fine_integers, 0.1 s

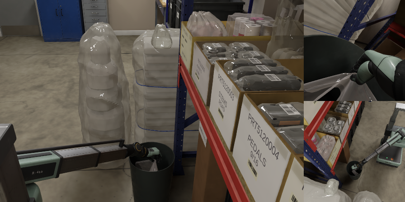R 666 -629 367, 13 -23 -97, 47 -84 26, 0, tips 15 38 123, 21 51 125, 4 48 125, -12 53 121. Camera -704 -510 1550, 88 -6 -48, -7 -100 1
66636,-62857,36664,27914,7292,979,0,1517,3789,12320,2136,5054,12548,376,4817,12471,-1247,5332,12146

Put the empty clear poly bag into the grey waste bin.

66660,-62801,36557,27938,7299,992,2396,1524,2564,12416,2086,6685,12541,376,6493,12577,-1246,6443,12131
